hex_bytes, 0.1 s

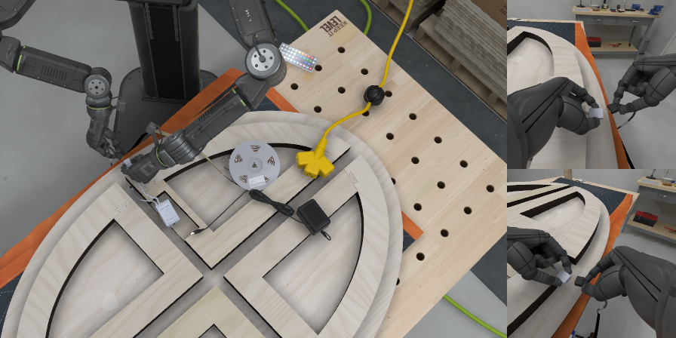R -276 1568 692, 48 84 -25, -63 14 -76, 0, tips 12 30 104, 14 48 106, 5 38 53, -9 36 47, -18 35 43. L -235 1574 663, -47 75 46, 58 -14 80, 3, tips 9 -29 103, 18 -51 105, 6 -38 53, -8 -36 47, -18 -35 43. Camera 1643, 6 92 38, 100 -6 0

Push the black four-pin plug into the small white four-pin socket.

7FE8398017D1801805FF680E7F98018008008008008008007FF80D8008008008008037D07F9800800800FFF800800800800800800800800800800800800800800800
